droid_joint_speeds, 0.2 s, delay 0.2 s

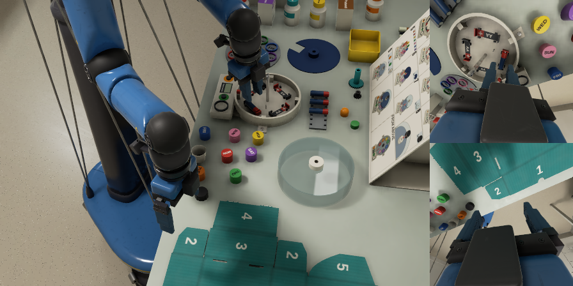R joints 34 8 102 0 -110 -34, 411 -442 144, 0 0 -100, 0 -100 0, 94. L joints -40 2 96 -6 -99 13, 376 -5 72, 5 8 -100, -45 -89 -10, 25. Torso joints 833. Base. Camera 830 -1006 1113, -33 58 -75, 89 45 -5

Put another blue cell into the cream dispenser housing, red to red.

[0.00, 0.00, 0.00, 0.00, 0.00, 0.00, 0.00, 0.55, 0.18, 0.03, 0.08, -0.16, 0.11, 0.77, 0.000, 0.000, 0.000, 0.00]
